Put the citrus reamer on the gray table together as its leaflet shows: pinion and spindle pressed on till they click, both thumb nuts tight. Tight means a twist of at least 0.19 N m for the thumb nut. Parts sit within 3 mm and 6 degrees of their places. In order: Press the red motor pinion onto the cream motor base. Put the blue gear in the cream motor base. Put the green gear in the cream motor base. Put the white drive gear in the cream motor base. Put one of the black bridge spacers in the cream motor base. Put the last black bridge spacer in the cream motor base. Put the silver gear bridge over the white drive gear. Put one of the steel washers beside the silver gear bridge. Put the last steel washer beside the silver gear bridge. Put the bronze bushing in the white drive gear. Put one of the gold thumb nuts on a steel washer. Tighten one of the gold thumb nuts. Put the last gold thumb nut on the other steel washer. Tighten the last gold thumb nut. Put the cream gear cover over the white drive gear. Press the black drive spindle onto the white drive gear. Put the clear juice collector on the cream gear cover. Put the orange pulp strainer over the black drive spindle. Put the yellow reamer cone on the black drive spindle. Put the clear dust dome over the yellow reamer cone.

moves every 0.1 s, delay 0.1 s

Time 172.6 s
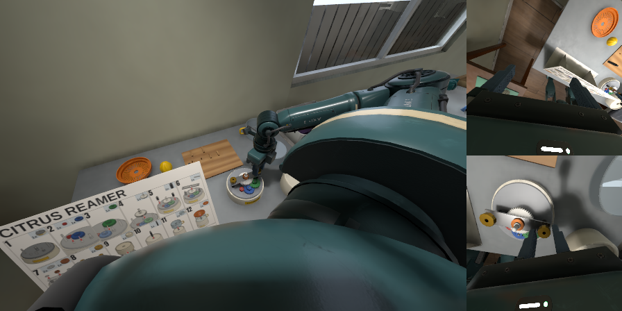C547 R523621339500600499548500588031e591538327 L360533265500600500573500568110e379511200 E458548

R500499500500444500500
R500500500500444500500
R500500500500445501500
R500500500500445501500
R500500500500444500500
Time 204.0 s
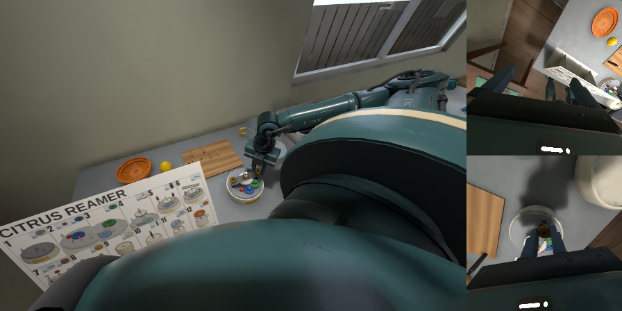C547 R523621339500600500588500453024e591538327 L360533265500600500573500568110e379511200 E458548

R500500500500516500500
R500500500500512500500
hold
hold
R500500500500509500500
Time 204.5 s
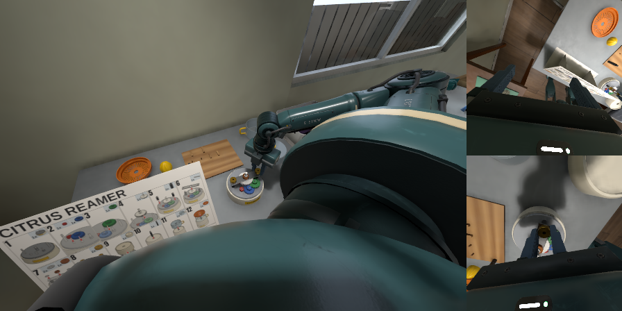C547 R523621339500600500580500440024e591538327 L360533265500600500573500568110e379511200 E458548

R500500500500516500500
R500500500500512500500
hold
hold
R500500500500501500514
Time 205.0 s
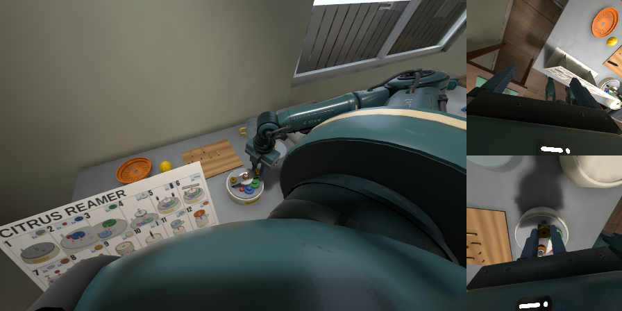C547 R523621339500600500570500429023e591538327 L360533265500600500573500568110e379511200 E458548

R500500500500501500508
hold
hold
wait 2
R500493500
R501485500
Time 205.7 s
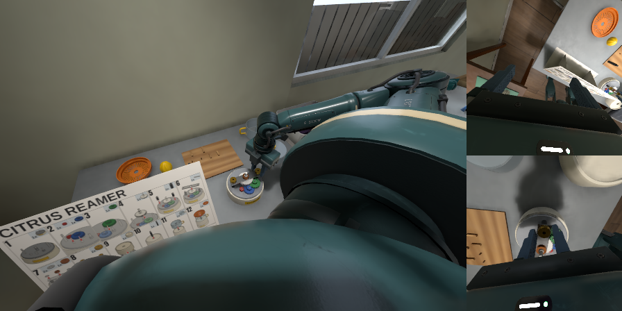C547 R523621339500600500570500428031e592538327 L360533265500600500573500568110e379511200 E458548

R504484500500498500500
R508487500499496500492
R514492502500493500500
R521497503500489499500
R527502502500486499500
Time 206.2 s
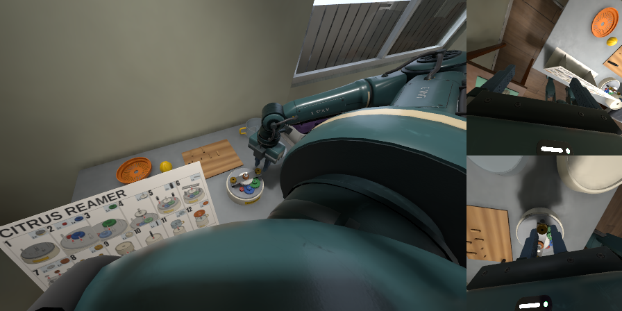C547 R527615339500600500575500434023e593525324 L360533265500600500573500568110e379511200 E458548

R531504503500484500500
R533507504500483501500
R532509504500484500500
R530510503500485500500
R526511503500487500500
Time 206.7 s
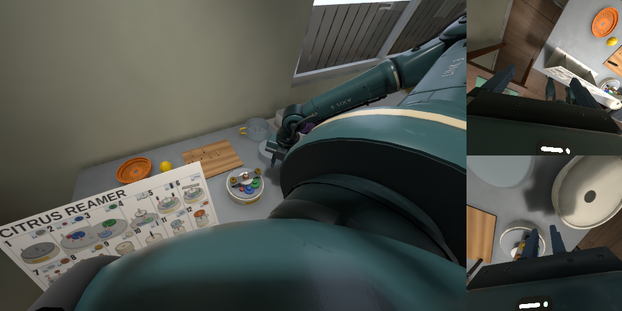C547 R544618341500600499591500459023e593510319 L360533265500600500573500568110e379511200 E458548

R519511503500490500500
R512511501500493500500
R506507500
hold
hold
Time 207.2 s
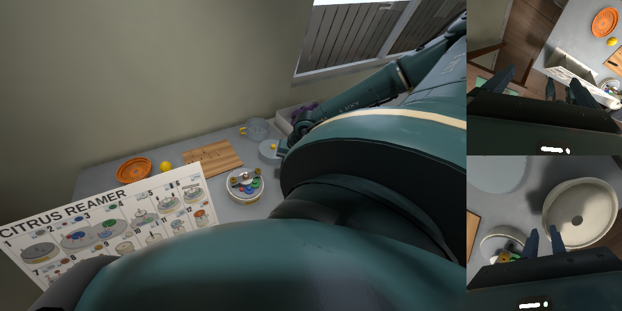C547 R552623342500600499596500472023e593509319 L360533265500600500573500568110e379511200 E458548

hold
R499502499
R499503498
R500504498
R500505499
R500505499501500499500
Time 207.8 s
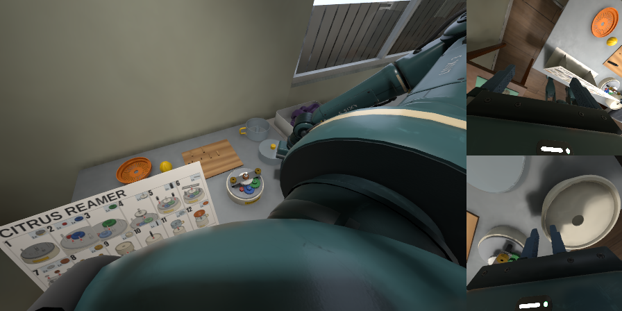C547 R551624341500600499596500472023e593511320 L360533265500600500573500568110e379511200 E458548

R500505500
R500505500
R500505500
R500505500
R500505500
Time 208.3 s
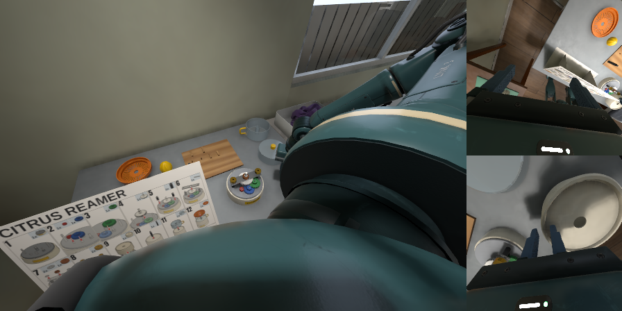C547 R551627341501600500596499472023e593513321 L360533265500600500573500568110e379511200 E458548

R500505500
R500504500
R500500500
hold
hold
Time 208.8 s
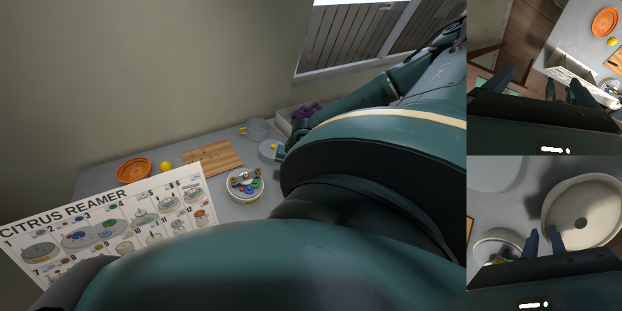C547 R551628341501600500596499472023e593514321 L360533265500600500573500568110e379511200 E458548

hold
hold
hold
hold
R500500500500500501476
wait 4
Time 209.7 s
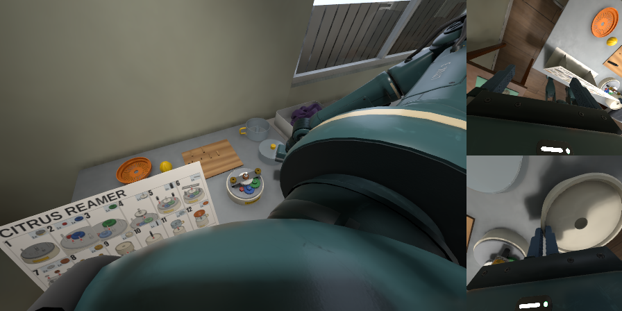C547 R551628341500600500596500472007e593514321 L360533265500600500573500568110e379511200 E458548

hold
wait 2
R500490500
R499480500
R493472498500500499500
R484468495
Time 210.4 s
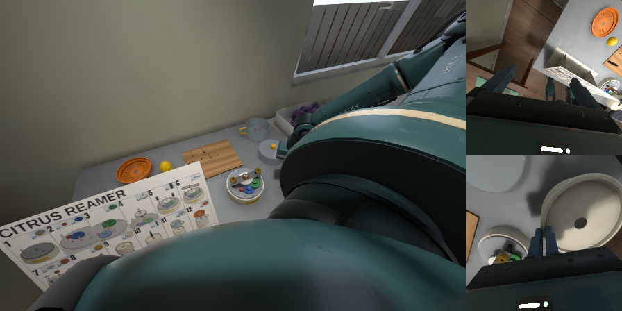C547 R550621341500600500596500471007e592508318 L360533265500600500573500568110e379511200 E458548

R474466493
R465465492
R460467490
R457471489
R457476489
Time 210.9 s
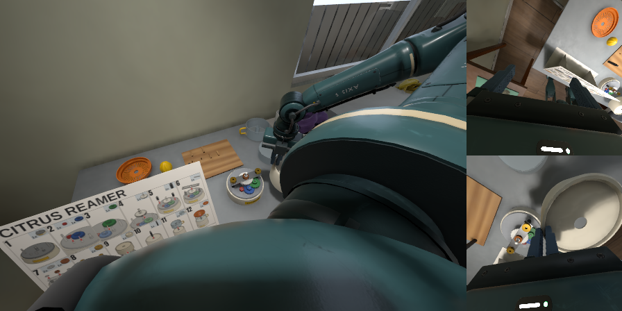C547 R534604337501600500596499471007e593506317 L360533265500600500573500568110e379511200 E458548

R458479490
R465484492
R474489495e492597516
R480493496e480591511
R480494496e472569510
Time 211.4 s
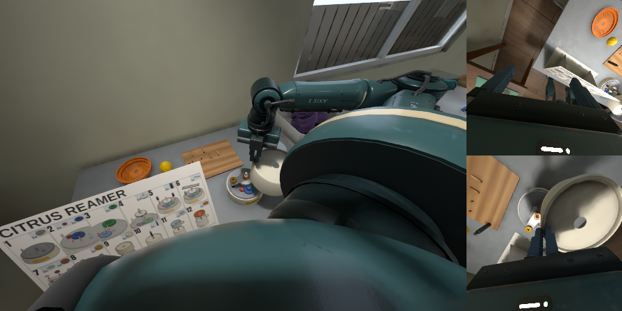C547 R514595332500600500596500471007e588549329 L360533265500600500573500568110e379511200 E458548

R479494496
R474496494e463532514
R468499492e459521517
R472503493e468510514
R482509496e484501508
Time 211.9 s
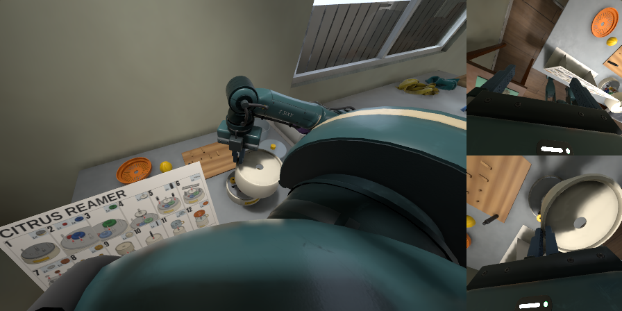C547 R499595328501600500596500471007e569565336 L360534265500600500573500568110e379511200 E458548

R493509498e496498503
Re500498501
hold
R500499500
hold
R498500506500500499500e497497503
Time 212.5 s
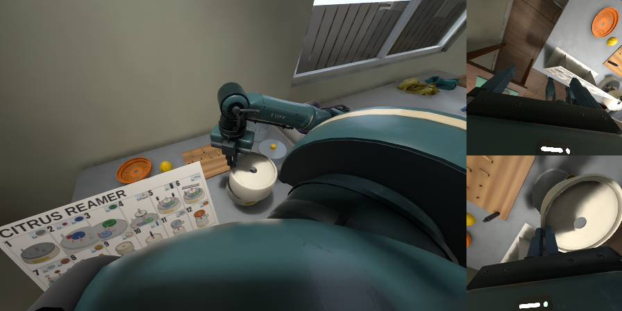C547 R498597328500600500596500471007e569565337 L360534265500600500573500568110e379511200 E458548

R494500514500500498500e494494506
R492501520499500497500e491491508
R491504523499500497500e490493507
R493510518e494493505
R496516509500500499500e499495502
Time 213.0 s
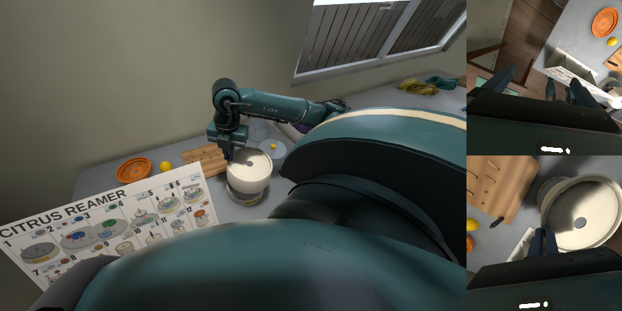C547 R494599337504600499596496471007e565561340 L360533265500600500573500568110e379511200 E458548

R499522503e502500499
R500527501e503504497
R500527500
R500523500
R500514499
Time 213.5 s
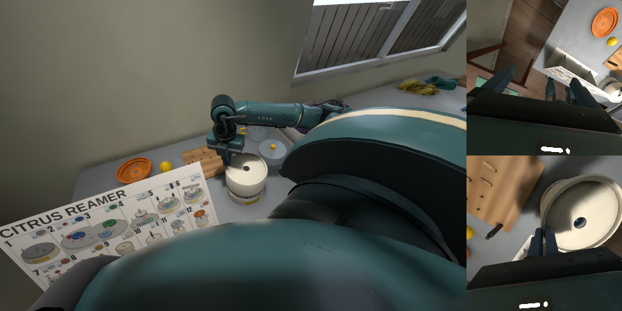C547 R493612338504600499596496471007e566563338 L360534265500600500573500568110e379512200 E458548

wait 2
R500499500
hold
R500500500
R501502500
R501504500
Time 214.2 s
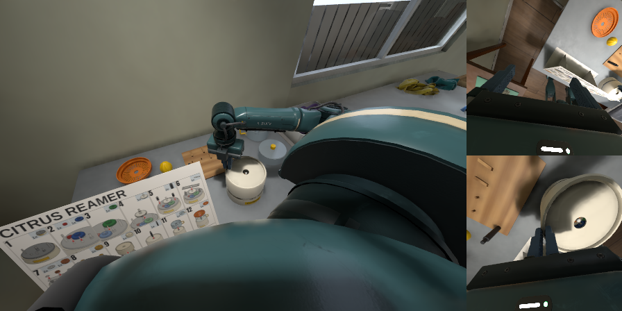C547 R493615338504600499596496471007e566563338 L360534265500600500573500568110e379512200 E458548

R501504501
R500504500
R500505500
R500505500
R500505500
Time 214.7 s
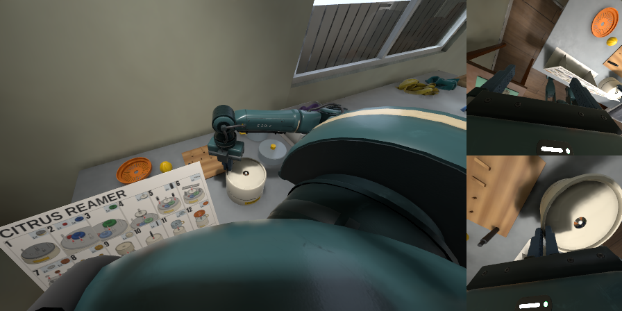C547 R494617339504600500596496471007e566564338 L360534265500600500573500568110e379511200 E458548

R500504500
hold
R500499500
hold
hold
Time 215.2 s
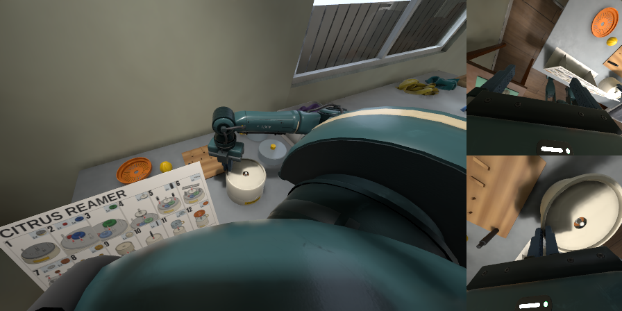C547 R494618339504600500596496471007e566564338 L360534265500600500573500568110e379512200 E458548

hold
hold
R500500500500500500515
hold
hold
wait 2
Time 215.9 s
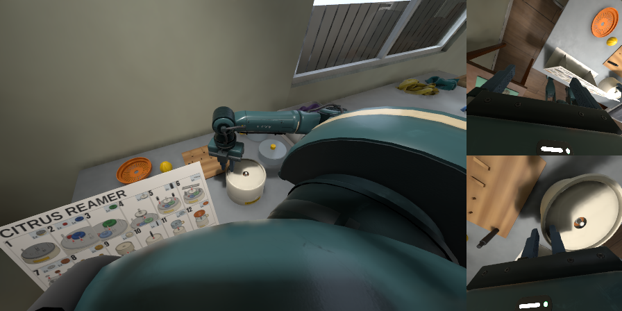C547 R494618339504600500596496471022e566564338 L360534265500600500573500568110e379512200 E458548

hold
R500493500
R500486500
R496483501
R491485502500500500512
R481490504500499501500
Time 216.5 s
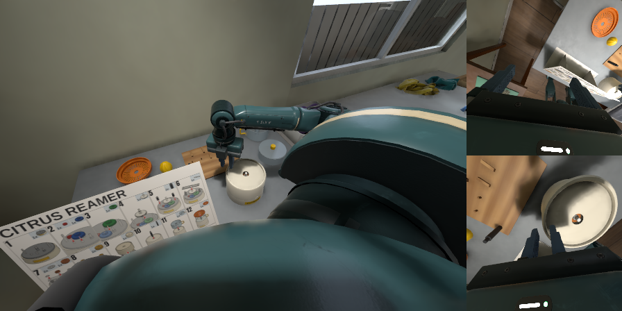C547 R492612339504600499596496471027e564564339 L360534265500600500573500568110e379512200 E458548

R471494508
R461498510500499501500
R455502510500499501500
R453505511
R455508511500499502500
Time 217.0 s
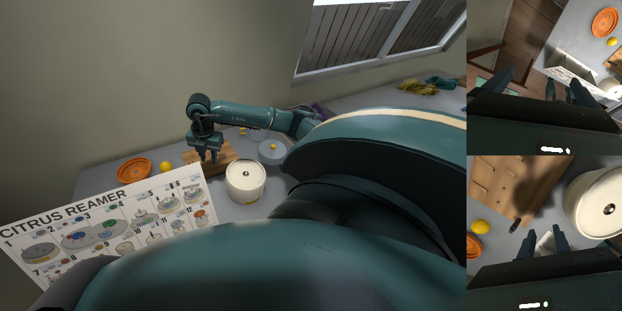C547 R471611344503600499596497473034e544569342 L360534265500600500573500568110e379511200 E458548

R459511510
R465514508501499502500
R475514506
R486512504
R494507502
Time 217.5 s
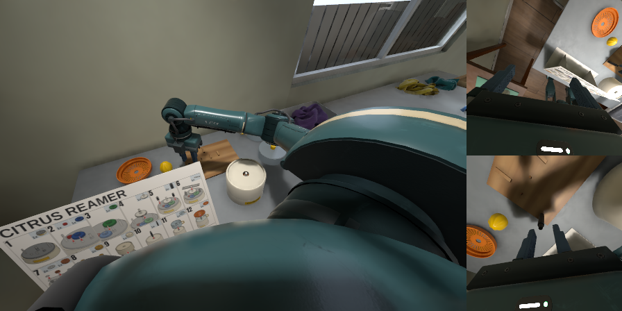C547 R455618348501600500597499474034e529571340 L360534265500600500573500568110e379512200 E458548

hold
hold
hold
R499509500
R499518500
R499524500
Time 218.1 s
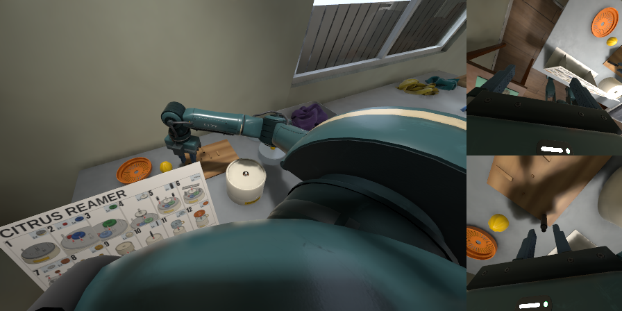C547 R455622348500600500597500474034e529573340 L360534265500600500573500568110e379512200 E458548

R499526500
R499528500
R499527500500500501500
R500527500
R500523500
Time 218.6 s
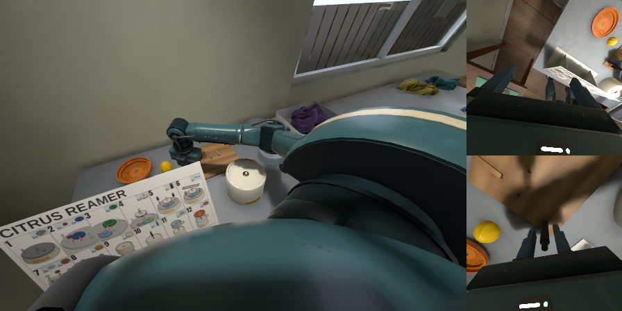C547 R454637348500600500597500474034e528577337 L360534265500600500573500568110e379512200 E458548

hold
R500498500
R500489501
R500485501
R500490500
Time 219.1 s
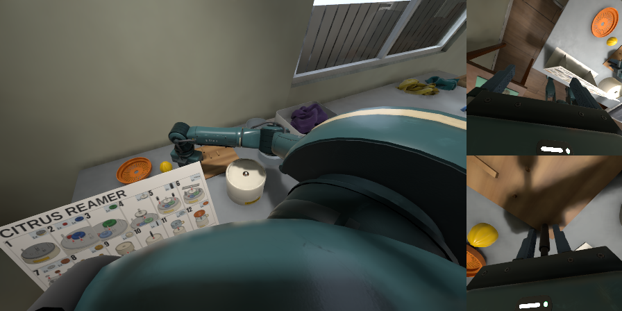C547 R454637348500600500597500474034e528578336 L360534265500600500573500568110e379512200 E458548

hold
hold
R500500500500500500466
hold
hold
hold
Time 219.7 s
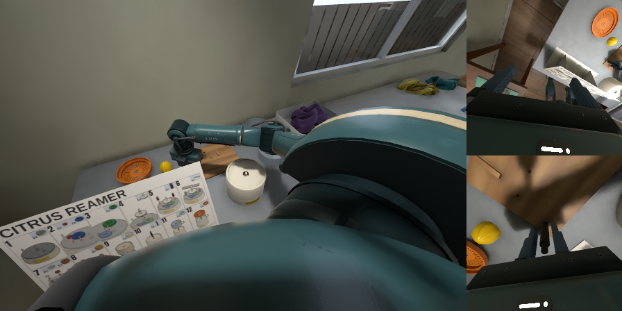C547 R454635348499600500597501474020e529577337 L360534265500600500573500568110e379512200 E458548

hold
hold
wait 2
R501491499
R503482499
R510476498
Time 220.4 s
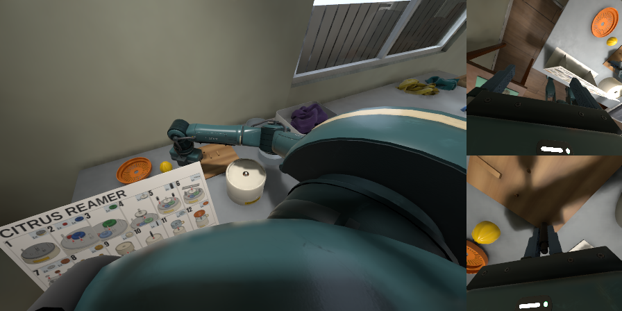C547 R455633348499600500597501474015e530576338 L360534265500600500573500568110e379511200 E458548

R520473496
R530470492500501500500
R539469490
R544470489
R546472488
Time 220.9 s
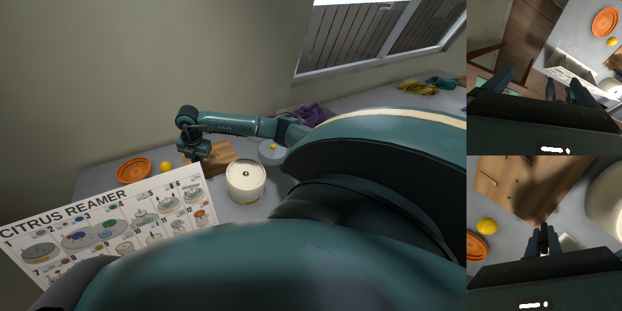C547 R469617344499600501596501473015e546570341 L360534265500600500573500568110e379512200 E458548

R547475487499501499500
R548477487
R549479487
R548481487
R545486488500501499500
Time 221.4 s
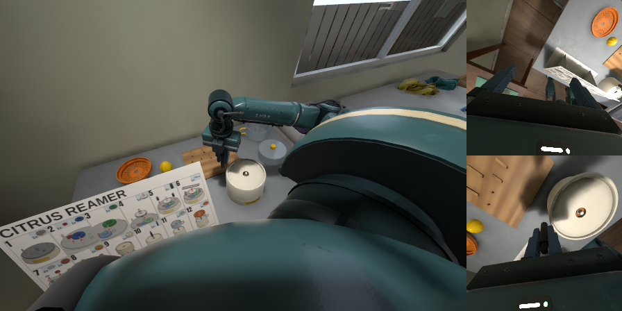C547 R494604338499600500596501472015e572557338 L360534265500600500573500568110e379512200 E458548

R539492490
R528500493
R517506495
R508505498
R502502500
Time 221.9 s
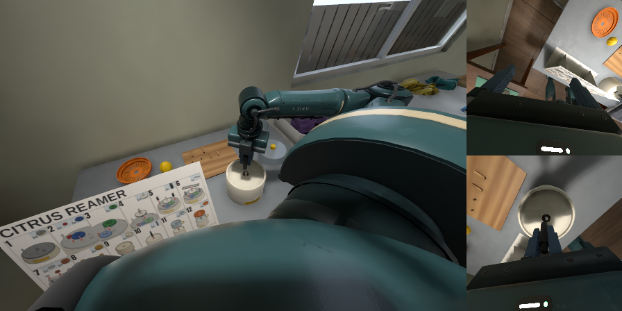C547 R510603333500600500596500472015e585546332 L360534265500600500573500568110e379512200 E458548

hold
hold
hold
R500502501
R501504501
R501506501
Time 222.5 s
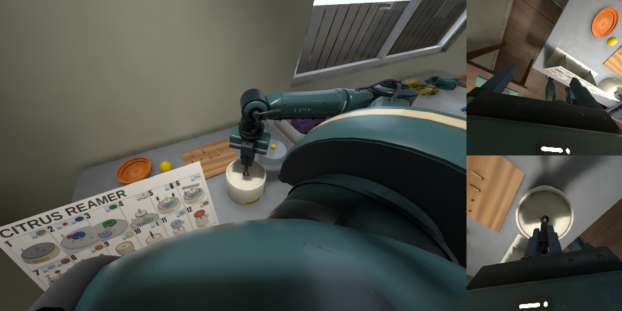C547 R510604334500600500596500472015e585546332 L360534265500600500573500568110e379512200 E458548

R501506501
R500505501
R500505500
R500506500
R500506500
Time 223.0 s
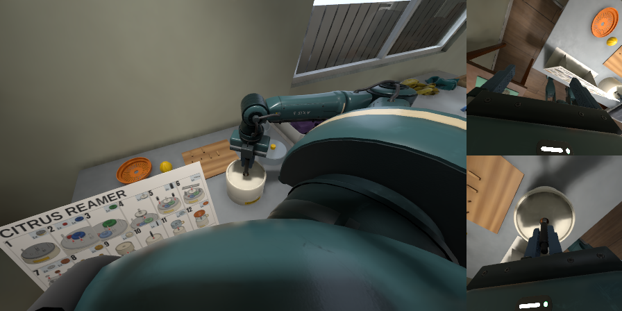C547 R511607334500600500596500472015e585546331 L360534265500600500573500568110e379512200 E458548

R500506500
R500506500
R500505500
R500505500
R499506500
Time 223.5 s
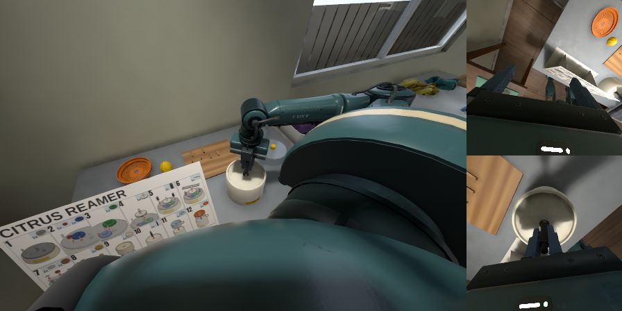C547 R511609334500600500596500472015e585547332 L360534265500600500573500568110e379512200 E458548

R499507500
R500506500
R500506500
R500506500
R500505500
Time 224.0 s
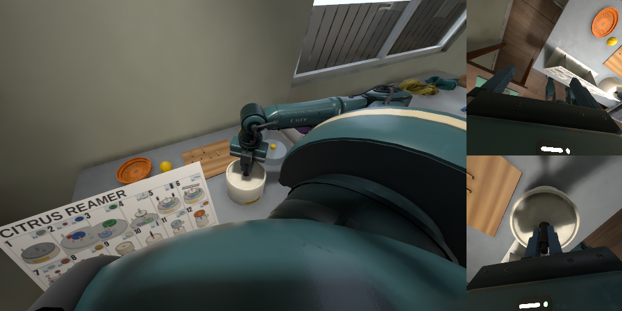C547 R511613334500600500596500472015e585549332 L360534265500600500573500568110e379512200 E458548

hold
R500504501499501501500
hold
hold
R499499500
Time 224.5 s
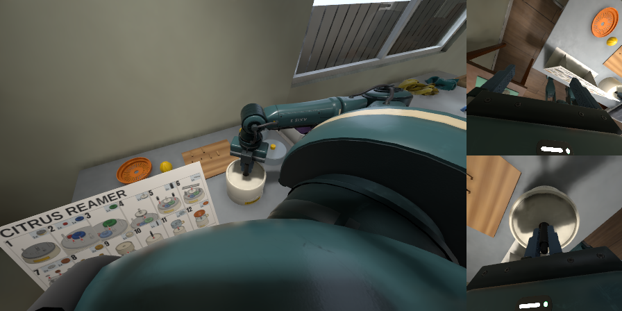C547 R511613334500600500596500471015e585548332 L360534265500600500573500568110e379512200 E458548

R500495500
hold
hold
R499498500
hold
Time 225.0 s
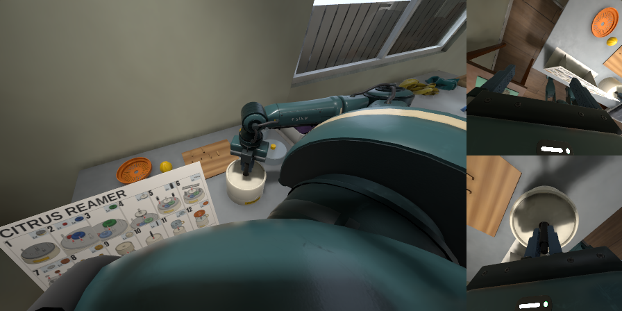C547 R511612334500600500596500471015e585548331 L360534265500600500573500568110e379511200 E458548

hold
R500501500
R499503500
hold
R499501500500500500515
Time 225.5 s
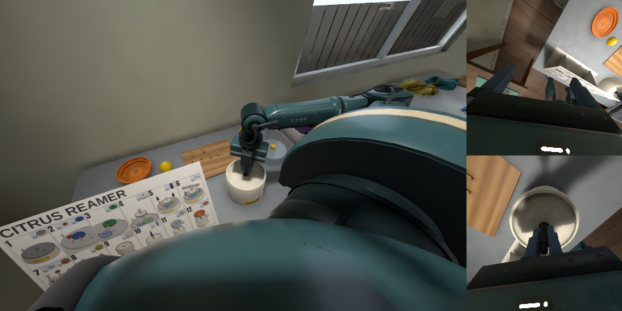C547 R511613334500600500596500471015e585548331 L360534265500600500573500568110e379512200 E458548

hold
hold
hold
hold
hold
R501492500
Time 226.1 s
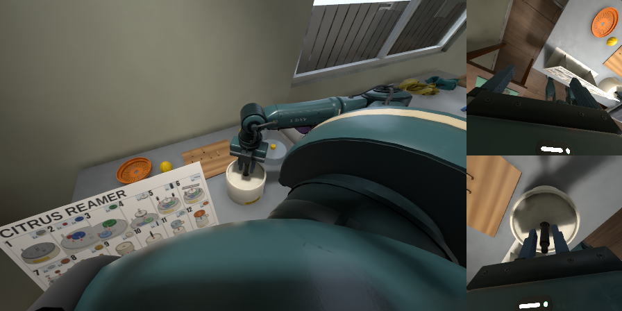C547 R510613334500600500596500471030e585548331 L360534265500600500573500568110e379512200 E458548

R501481500
R501470500
R500464499500499500500
R500466501
R501474504501500500516
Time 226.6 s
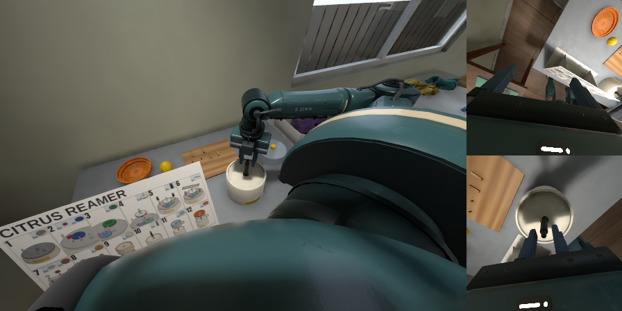C547 R511601334499600500596500471030e586545331 L360534265500600500573500568110e379512200 E458548

R504482514501499500500
R506489524502498499500
R509495537503498499500
R511500546504498499500
R512505550504497499500
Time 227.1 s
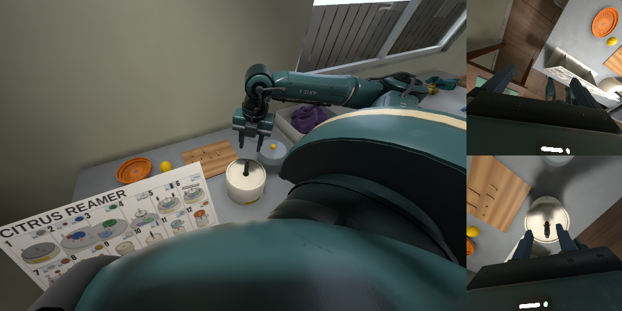C547 R514592347500600504596501474046e587541331 L360534265500600500573500568110e379512200 E458548

R512508551504497499500
R512511552505497499500
R512512551505497499500
R512514550505497499500
R511515550505497499500
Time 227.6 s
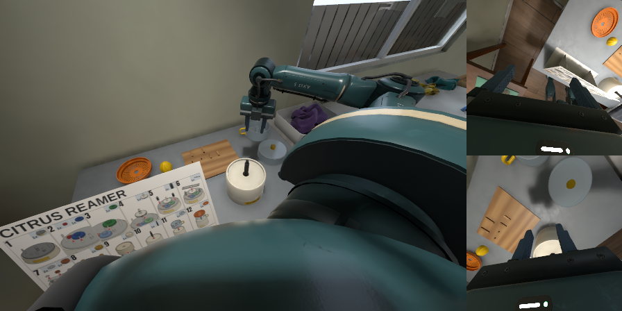C547 R521597374502599511598500479046e585545332 L360534265500600500573500568110e379512200 E458548

R511517550505498499500
R511518549505498500500
R511520549505497500500
R510521548505497499500
R510524547505497499500
